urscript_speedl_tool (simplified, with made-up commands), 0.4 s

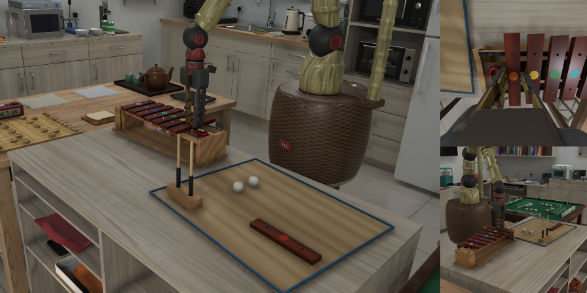R -71 473 1385, 0 100 1, -75 -1 67, 35. Base. Camera 607, 2 38 92, 100 -5 0

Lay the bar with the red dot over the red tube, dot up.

speedl(in_tool([0.001, -0.001, -0.024, 0.00, 0.00, -0.01]), a=5)
rq_move(162)
set_base([0.000, 0.000, 0.000])
